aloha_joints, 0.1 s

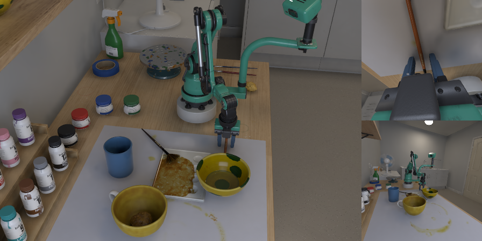R joints -30 25 165 4 97 30, 180 119 16, -13 0 -99, 0 -100 0, 30. Camera 1190 133 865, -79 -13 -60, -16 99 0
[-0.530, 0.429, 2.873, 0.068, 1.686, 0.530, 0.40]

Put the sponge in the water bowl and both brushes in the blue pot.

[-0.530, 0.429, 2.873, 0.068, 1.686, 0.530, 0.01]
